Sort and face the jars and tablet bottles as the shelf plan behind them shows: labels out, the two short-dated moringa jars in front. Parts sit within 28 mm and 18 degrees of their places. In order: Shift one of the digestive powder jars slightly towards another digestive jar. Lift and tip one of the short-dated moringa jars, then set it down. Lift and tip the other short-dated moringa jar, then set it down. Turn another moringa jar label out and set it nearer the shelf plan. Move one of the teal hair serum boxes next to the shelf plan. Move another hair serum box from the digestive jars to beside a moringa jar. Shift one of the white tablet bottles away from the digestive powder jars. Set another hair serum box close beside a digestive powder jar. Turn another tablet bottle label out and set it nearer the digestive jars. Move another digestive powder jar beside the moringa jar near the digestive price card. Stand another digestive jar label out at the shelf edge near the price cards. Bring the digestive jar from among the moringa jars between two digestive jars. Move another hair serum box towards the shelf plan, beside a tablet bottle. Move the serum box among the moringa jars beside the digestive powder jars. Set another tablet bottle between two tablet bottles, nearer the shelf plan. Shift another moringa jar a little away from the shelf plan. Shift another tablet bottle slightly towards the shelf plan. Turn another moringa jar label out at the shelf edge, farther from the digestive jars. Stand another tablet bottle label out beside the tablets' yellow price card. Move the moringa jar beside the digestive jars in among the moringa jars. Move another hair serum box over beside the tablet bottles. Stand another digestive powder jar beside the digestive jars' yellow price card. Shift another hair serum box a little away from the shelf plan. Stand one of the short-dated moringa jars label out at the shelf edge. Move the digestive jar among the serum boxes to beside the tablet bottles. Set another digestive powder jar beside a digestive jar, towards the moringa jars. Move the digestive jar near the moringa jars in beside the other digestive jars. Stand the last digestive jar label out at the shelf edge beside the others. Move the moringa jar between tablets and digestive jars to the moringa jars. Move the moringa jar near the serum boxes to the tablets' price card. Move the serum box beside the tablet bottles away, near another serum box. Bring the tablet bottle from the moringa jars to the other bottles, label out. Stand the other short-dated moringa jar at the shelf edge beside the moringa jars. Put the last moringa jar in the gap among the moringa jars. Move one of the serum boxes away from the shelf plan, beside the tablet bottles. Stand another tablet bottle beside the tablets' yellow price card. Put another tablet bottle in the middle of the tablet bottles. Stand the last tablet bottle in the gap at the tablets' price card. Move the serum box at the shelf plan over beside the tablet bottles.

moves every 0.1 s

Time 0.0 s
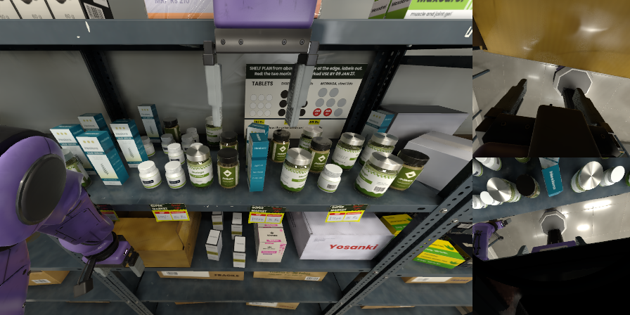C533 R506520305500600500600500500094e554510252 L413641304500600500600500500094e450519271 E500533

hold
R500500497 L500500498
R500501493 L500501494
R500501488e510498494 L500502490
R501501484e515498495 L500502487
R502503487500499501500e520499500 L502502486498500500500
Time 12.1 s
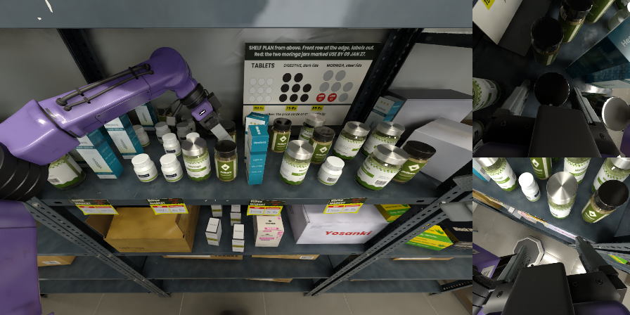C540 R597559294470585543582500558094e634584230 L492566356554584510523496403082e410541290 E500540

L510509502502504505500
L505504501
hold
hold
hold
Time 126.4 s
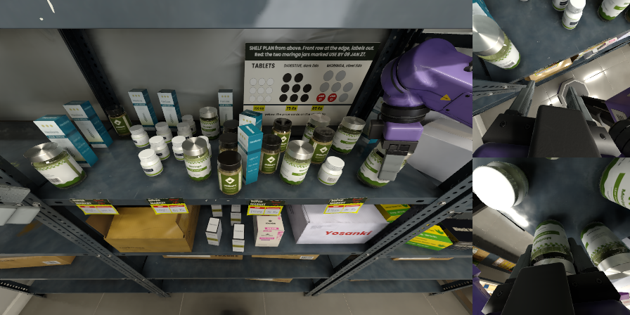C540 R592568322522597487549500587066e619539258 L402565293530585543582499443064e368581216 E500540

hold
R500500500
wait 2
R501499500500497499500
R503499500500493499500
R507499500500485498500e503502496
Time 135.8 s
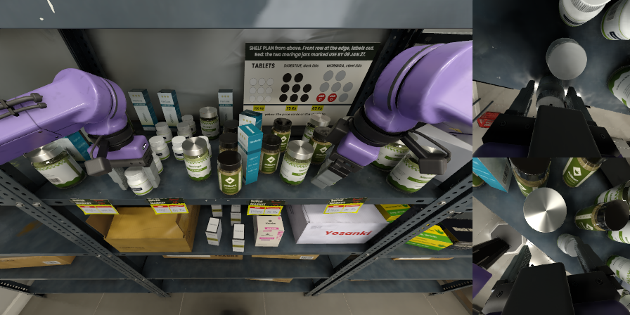C540 R551564318493594533558477578088e622546261 L439578316500600500600500509064e379545261 E500540

hold
R495501503500499499500 L501498495501502499500
R489502506499498498500 L502497489502504499500
R484506510497497497500 L498494480505509498500
R482509511494496497500 L490492474509513497500
R483514513488496497500 L475489472513517496500
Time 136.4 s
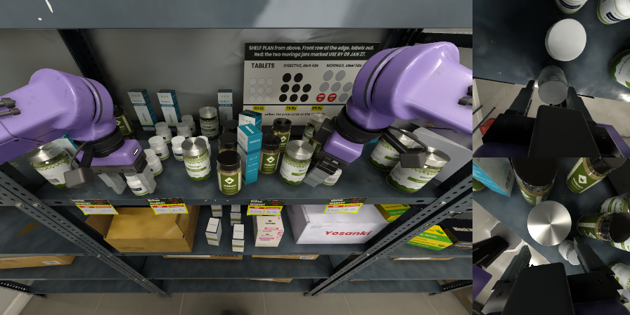C540 R547566321495595530554478581088e617543266 L438576310502600506600498500064e375548256 E500540

R483516513483496497500 L461487473516520495500
R483516512481497496500e473491529 L448485474519523495500
R482514511482497497500 L441484476521525495500
R485511508487498498500 L442484477520524495500
R489507505491499499500 L448485479518522496500e498554465
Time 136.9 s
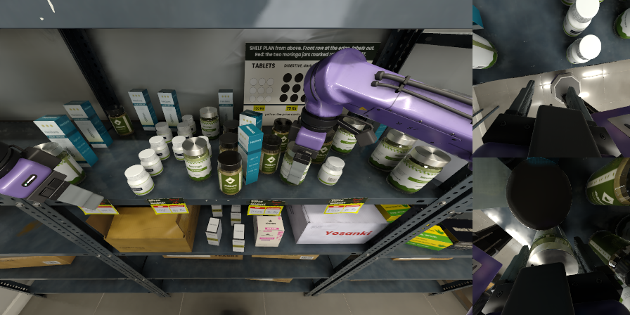C540 R540573326499600503549497587088e607539277 L417570299517593532593495465064e366575236 E500540

R496504502 L458486482515518497500e502537471
R500502500499500500472 L467488485512515498500e503525474
R502500500500500500500 L476491490509510498500
L485495493505507499500
L491498497
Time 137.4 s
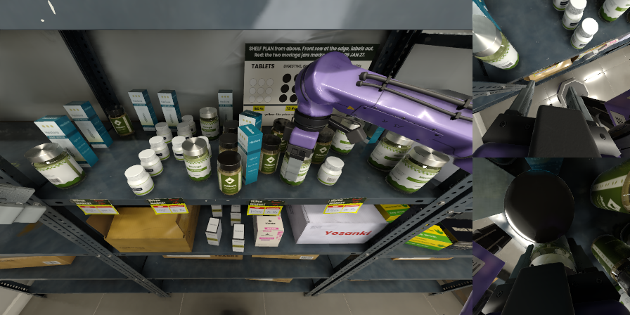C540 R538574327500600500549500587065e604539279 L402565293529585543583499445064e367588226 E500540

L496499499501501500500
R500500500500500500493
R500499500500500500504
R500495500
R500491500
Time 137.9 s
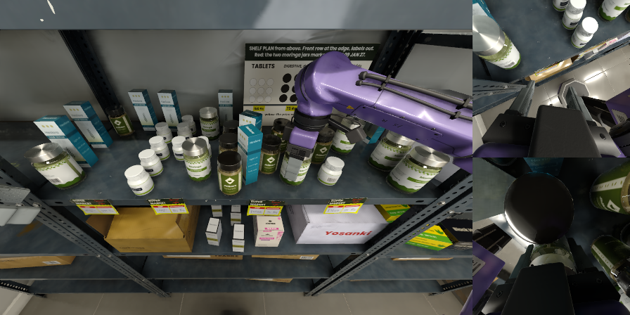C540 R538574327500600499549501587065e604539279 L402565292530585544583500444064e367588226 E500540

R500489500
R500490499
R500493499
hold
R500498500
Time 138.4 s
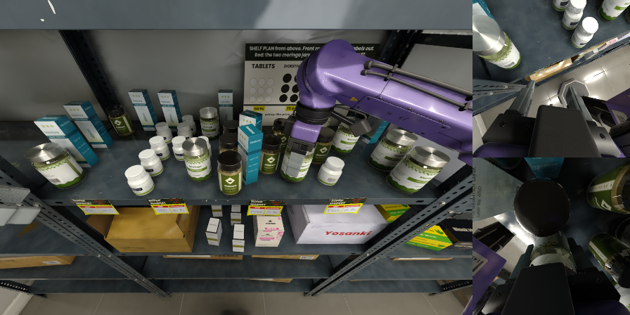C540 R538570327500600500549500587065e603537278 L402565293530585544583500444064e367588226 E500540

hold
hold
R503499495500501500500
R507499488500502500500
R515499476500505500500
R522499466500507499500e524504475
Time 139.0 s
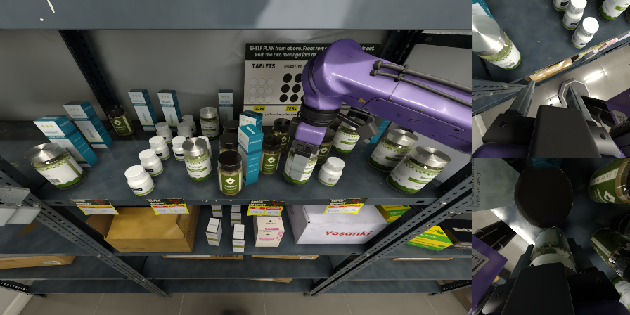C540 R541570323500600500551500586065e606537275 L402565292530585544583500444064e367588225 E500540

R528499459499509499500e529507469
R532499459499509499500
R534499467499508499500
R535499477499507499500
R540499490499507499500
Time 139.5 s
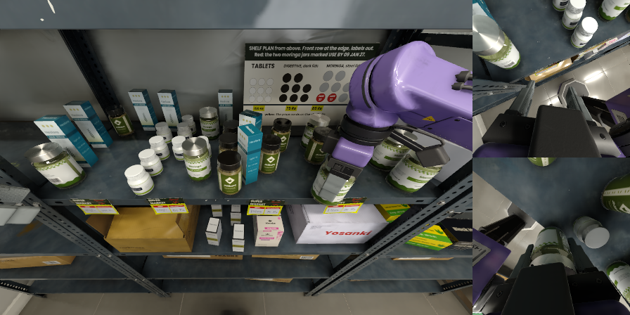C540 R554570308501600500562500579065e618541261 L402565293530585544583500444064e367588226 E500540

R546499500499508499500
R550500511499509499500
R551500520499509499500e511516492 L501500501
R546500532500509499500 L501501503499501502500
R538501542501509499500 L502502507498503504500
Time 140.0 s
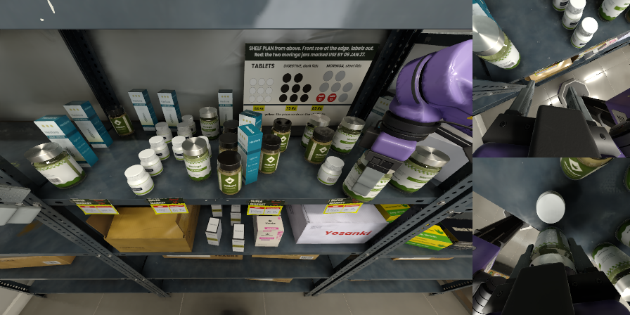C540 R575569313501600498572501570065e624548255 L402565293530585544583500444064e367588226 E500540

R530501550501509500500 L502504515497506509500
R525501554501510500500 L503505522495508514500
R522501552501509500500 L504506530493511520500
R519502547502508500500e487499525 L506506536491513525500
R516504536502506500500e491503520 L505506540490515528500
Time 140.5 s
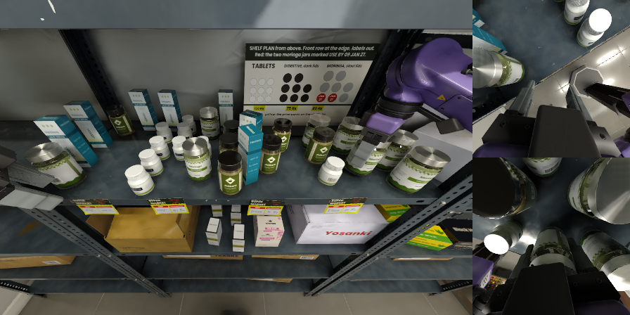C540 R587570335500600499581501559065e620546265 L403567303514594532572513432064e366575235 E500540

R511506525502505500500 L504505542490515529500
R506509513501503500500 L501503540490515528500
R502510505 L497501536491513525491e516460534
R500507500 L494498529492510521500e516465526
R499503499500500500514 L492496522494507517500e514472518
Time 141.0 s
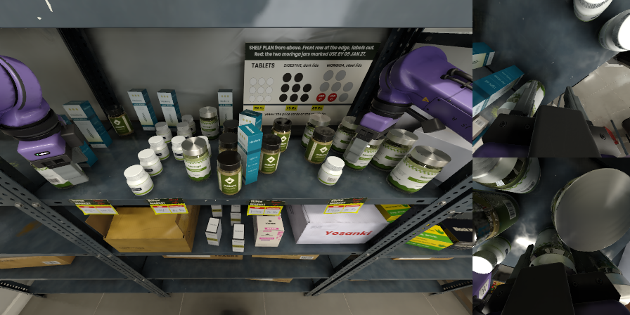C540 R589573341500600500583500555065e619548268 L404568319482597518550524417055e371556251 E500540

L494496515495505512500e511479512
L495497510497504508500e508486508
R500500500 L497498506
hold
hold
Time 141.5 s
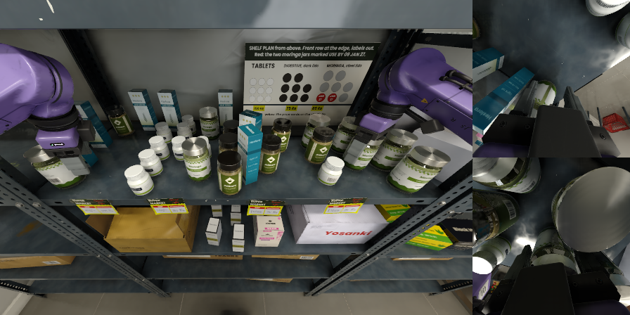C540 R589574341500600500583500555079e619548268 L401567325469594514540526412055e374550255 E500540

L500499500500500500500
hold
hold
hold
R500496501503500502500 L499499503499501502500
R499491503506499504500 L497497507497502505500
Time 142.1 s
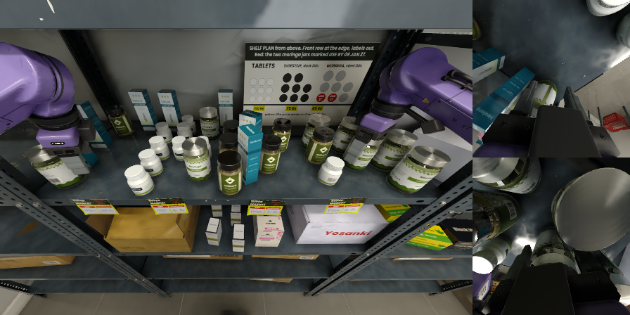C540 R589573341499600502583500555079e619548268 L401567326468594513539526412055e375550255 E500540

R497486505512500507500 L493494514494505511500e514480510
R496483507516501509500 L491489521491507517500e522471515
R497483507520502510500 L488483530489510522500e531464521
R498485506521502510500 L486477535487511525500e538464526
R499486504520502510500 L483475532486511524500e537470523
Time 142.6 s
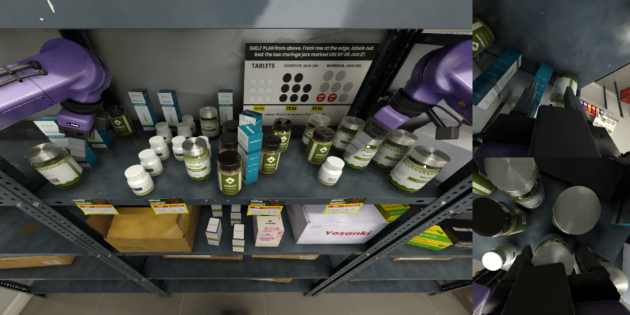C540 R587566344486595528584497553079e624554262 L396560337443582504521519404055e385537263 E500540

R499484502520502509500 L480476523487509521500e531477517
R499481501520500509500 L473478512488507519500e520484508
R499479499521499508500 L466480504489506517500e511489501
R501479494519498507500 L462486499490505516500e502495496
R505481489517498504500 L463494497491504513500e496500494
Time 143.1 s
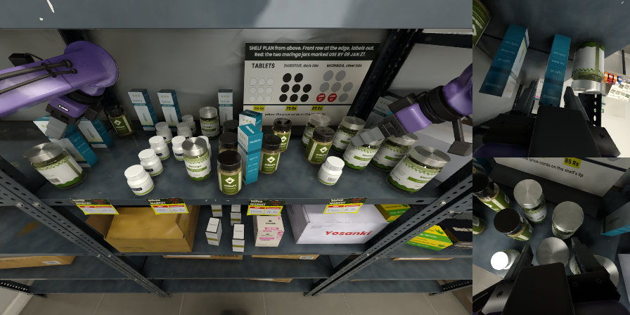C540 R588558344474579555585491552079e630562252 L383552342423564497508504400055e394530267 E500540

R507485485512498502500 L471501497494503510500e493503495
R507490483508499500500 L480504499496502507500e494503496
R504494477502499500500 L490503500e497502498
R500498469498498499500 L496502500499500502482e499501500
R496502456495497500500
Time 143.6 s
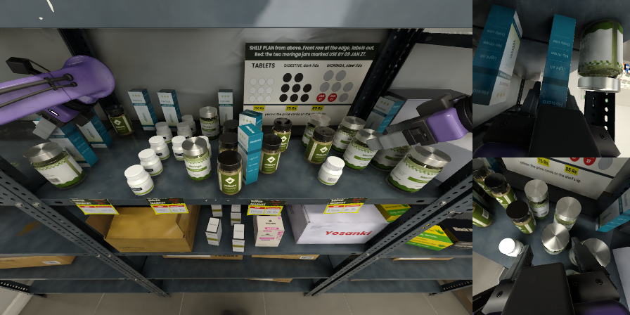C540 R590554335473574561584488553079e633568244 L376553341418557495505500400042e392531265 E500540

R494504446493497500500
R495507443492498500500 L500500499
R499509447492498500500 L500500499500500500496
R508514450492498500500 L500500500
R516518451491498500500 L500499500
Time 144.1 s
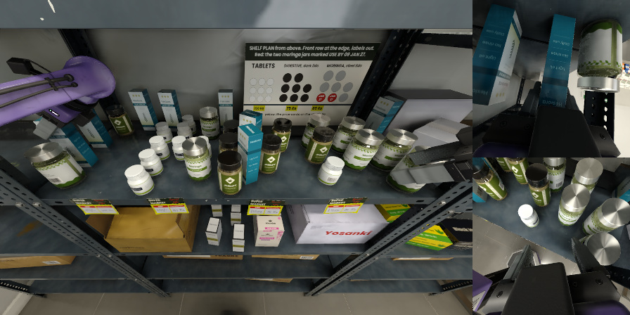C540 R590558309470580552582494557079e634576235 L376553341418557495506499400041e392531265 E500540

R520518454491498501500 L500495500
R519517460492499501500 L500489500
R515513471494499500500 L500486500e507492498
R510509481495500500500 L500487500e507491497
R505504490 L500491500
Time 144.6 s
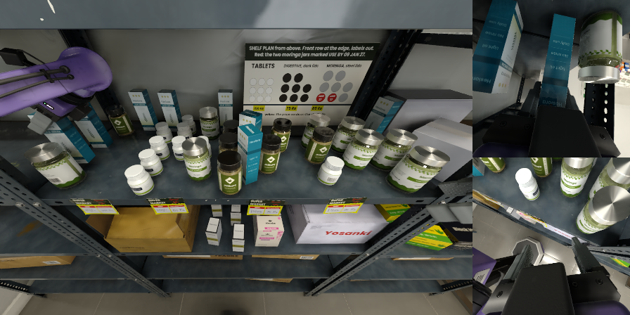C540 R597564296469584544581499558079e633586226 L376549341418557495506500400041e394529265 E500540

R502502496
hold
hold
hold
R497499504501500500500 L505500502
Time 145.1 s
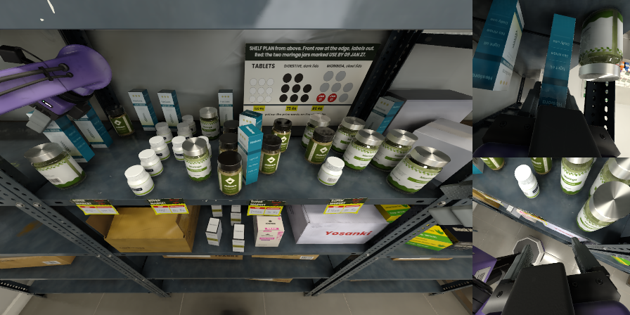C540 R597565294469585543582500558079e633586225 L376548341418557495506500400041e395528265 E500540

R492497509502499500500 L512500505e511494503
R484494519503499499500 L525501511500501500500e522489508
R476492529505499499500 L537501517501502500500
R466489540507499499500 L551500524501503499500
R458487548509498500500 L558500527500503499500
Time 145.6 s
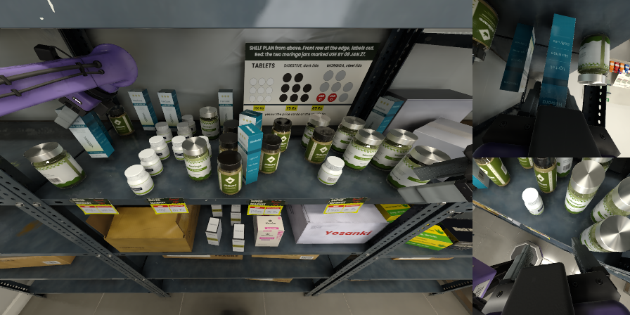C540 R587561306470582548581495559079e634580232 L391548348418558497503500400041e405524270 E500540

R453485553510498500500 L556501526
R452485555511498500500 L549502522500502500500
R451484555512498500500 L536505517
R452485553512497500500 L525508511
R456486548511498500500 L512511506500501500500
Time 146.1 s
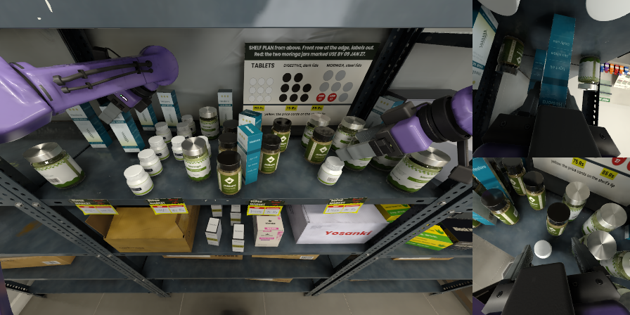C540 R566555330468574559578486561079e632564247 L409550356418557499501500400041e421523279 E500540

R461489543509498500500e487477533 L504512502
R465493539507498500500
R468496536 L499504499500500500516
R471499533502498500500 L500501499
R474501529500499500500
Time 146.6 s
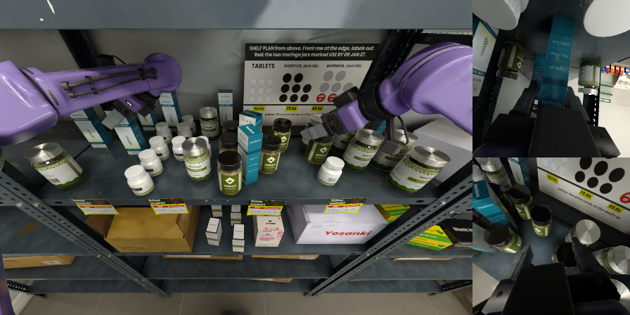C540 R551553347467570563576481562079e625554261 L409553357418557499501500400057e421523280 E500540

R480504521498499500500
R487505513497500501500
R494504506
R498502502499500500500
hold
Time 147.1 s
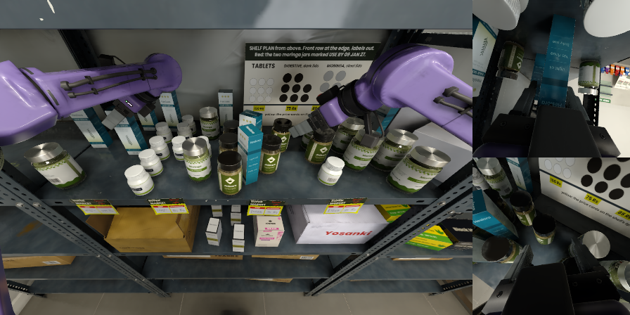C540 R546554352467572560576483563079e621550267 L409553357418557499501500400057e421523280 E500540

hold
hold
R497503502498500500500 L495496500502499500500
R494506505497500500500 L491492501505499500500
R489512510493500500500 L483485501511497499500
R483517514491499500500 L477482500516496499500
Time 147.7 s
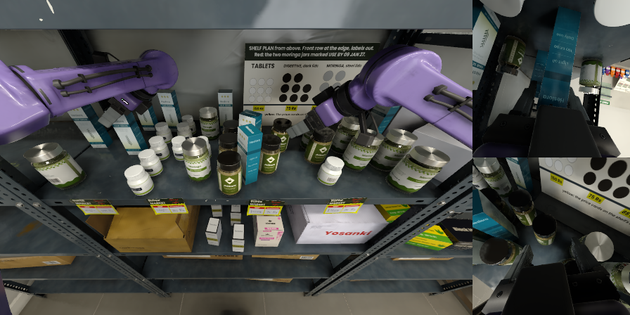C540 R544556353467575558576485563079e619549269 L406551357418558501502506400057e419523278 E500540

R478523518487500500500 L478483495517496500500
R476526520486500499500e474495530 L483489490516496500500
R478525520487500499500 L489497481515496497500
R483520517490500500500 L492504474515496494500
R488513513493500500500 L494512468514496489500
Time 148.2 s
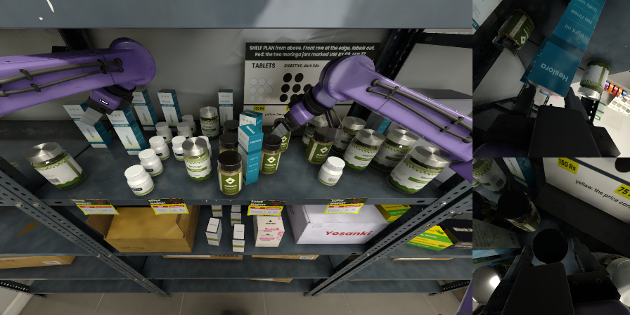C540 R535567361467585542576497565079e608547281 L399547351420558511509531405057e410519267 E500540

R492508507495500500500 L496519466513495484500
R496504503 L501527469512494478500e463508469
R498502501499500500475 L506533474510494473500e457520477
L510535478509494469500e450533483
L511533478509494467500e447544486
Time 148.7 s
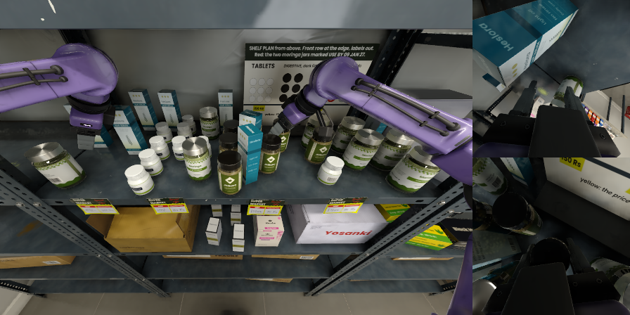C540 R533569364467587537576500565059e605546284 L400558338442579519529542414057e393524255 E500540

L510528474509493466500e446554483
L509523467509492465500e449563479
R500500500500500500493 L506515458509491465500e454571474
R500499500500500500504 L504508451509490466500e461578472
R500495500 L500501446508489467500e471581474
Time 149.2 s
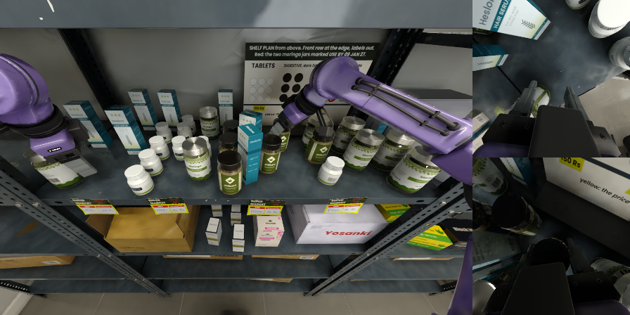C540 R533569364467587538576500565059e605546284 L404567325481594527556533424057e371553244 E500540

R500489500 L497497444507488468500
R500486500 L494495446506488471500
R501486499 L494495450506490474500e497559474
R501491499 L494495458504492479500e501543476
R501495500 L495496466503493483500e503530477
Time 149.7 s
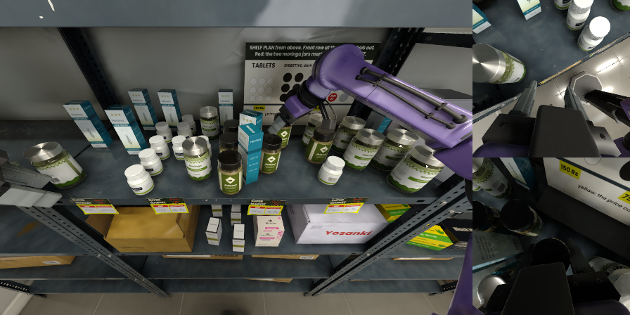C540 R533564364467587538576500565059e604544284 L403566300521589541579509439057e366583233 E500540

L497496476502495488500e503519483
L498498485501497491500
L498499492
hold
hold
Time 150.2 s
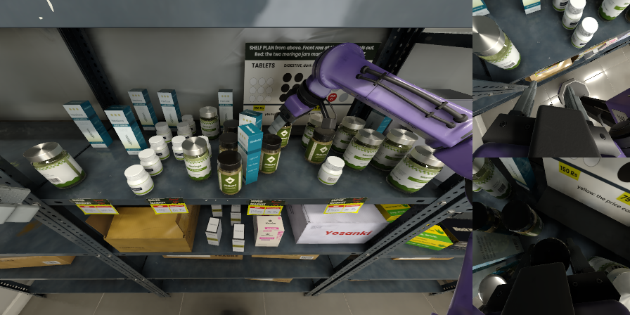C540 R533564364467587538576500565059e603544284 L402565293530585544582500443057e367589228 E500540

hold
hold
R503500494501500499500 L500499503500500503500
R506499486501500498500 L500498507500501506500
R513499471501500496500 L500495514500502513500e497476508
R520499458501499495500 L501492521501503519500e496467510
